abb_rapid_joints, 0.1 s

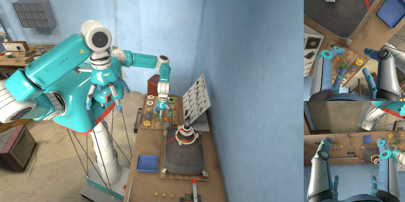R joints 133 68 -86 87 133 -114 -7, 365 -245 1418, 0 0 -100, 48 88 1, 126, tips 0 -73 123, 72 0 123, 0 72 123, -72 0 123. L joints 58 53 -63 116 -106 90 -10, 389 210 960, 0 0 -100, 14 -99 0, 64, tips 0 39 123, 39 0 123, 0 -39 123, -39 0 123. Torso joints 537. Base. Camera 706 -630 1806, -33 70 -63, 91 42 -1
T_ROB_R: MoveAbsJ [133.3,67.9,-85.7,86.8,132.7,-113.5,-7.4], vmax, fine, tool0;
T_ROB_R: g_MoveTo 126.1;
T_ROB_R: Set_thumb [0.0,-72.6,123.2];
T_ROB_R: Set_index [72.4,0.0,123.3];
T_ROB_R: Set_middle [0.0,72.4,123.3];
T_ROB_R: Set_ring [-72.4,0.0,123.3];
T_ROB_L: MoveAbsJ [57.6,53.3,-63.3,116.0,-105.8,89.8,-10.2], vmax, fine, tool0;
T_ROB_L: g_MoveTo 64.2;
T_ROB_L: Set_thumb [0.0,38.8,122.9];
T_ROB_L: Set_index [39.1,0.0,122.9];
T_ROB_L: Set_middle [0.0,-38.8,123.2];
T_ROB_L: Set_ring [-38.8,0.0,123.1];
Set_torso [536.5];
Set_base [0.0,0.0,0.0];

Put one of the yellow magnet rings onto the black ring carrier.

T_ROB_R: MoveAbsJ [133.3,67.9,-85.7,86.9,132.6,-113.5,-7.4], vmax, fine, tool0;
T_ROB_L: MoveAbsJ [49.9,57.1,-66.4,123.1,-112.9,85.6,-7.3], vmax, fine, tool0;
T_ROB_L: g_MoveTo 64.7;
T_ROB_L: Set_thumb [0.0,38.9,123.0];
T_ROB_L: Set_index [39.4,0.0,123.0];
T_ROB_L: Set_middle [0.0,-38.9,123.2];
T_ROB_L: Set_ring [-39.2,0.0,123.1];
